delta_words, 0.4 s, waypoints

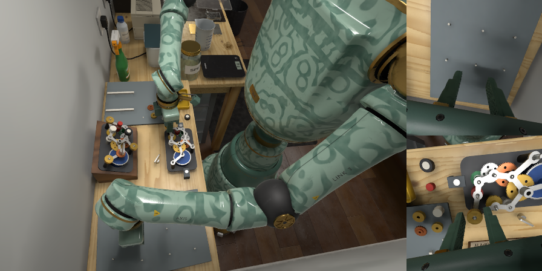R -46 657 460, -1 100 -1, 29 -1 -96, 31. L -97 632 115, 0 100 0, 16 0 -99, 40. Base. Camera 731, 10 84 54, 99 -12 0

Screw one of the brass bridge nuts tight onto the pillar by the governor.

R right 0 tipaway 1 ccw 57 tipleft 1 L right 1 cw 1 B500500500
